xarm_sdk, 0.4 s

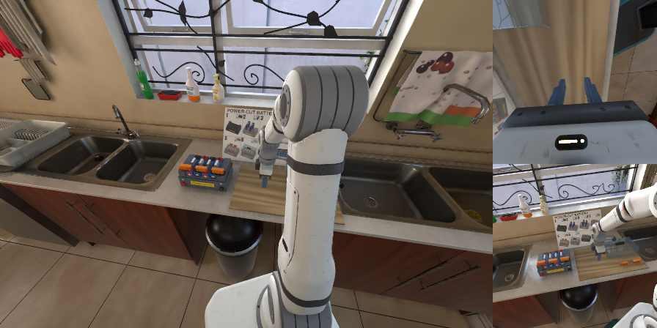R 491 -85 114, 1 1 -100, -91 41 0, 36. Base. Camera 5 128 673, 73 -19 -66, -26 -97 0
arm.set_servo_cartesian([491.1, -84.7, 114.2, -179.9, 0.6, -114.1])
arm.set_gripper_position(279)
base.move(0.0, 0.0, 0.0)

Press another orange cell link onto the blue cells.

arm.set_servo_cartesian([429.5, -183.2, 89.9, -179.9, 0.1, -114.1])
base.move(0.2, 0.0, 0.0)
